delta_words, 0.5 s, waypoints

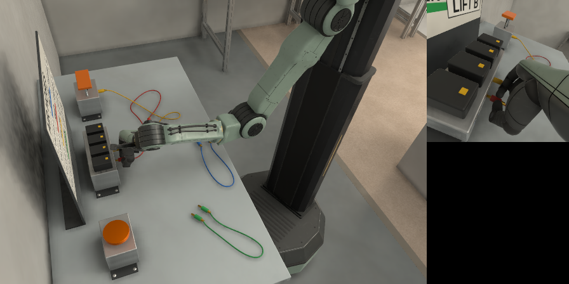R -261 975 792, -28 95 -11, -32 2 95, 0, tips 22 41 129, 25 67 131, 8 54 75, -14 52 67. Base. Camera 1013, 4 74 67, 100 -5 0

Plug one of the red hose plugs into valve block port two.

R left 5 cw 3 close 1t503520490i504480487m500499500r500499501 B500500500
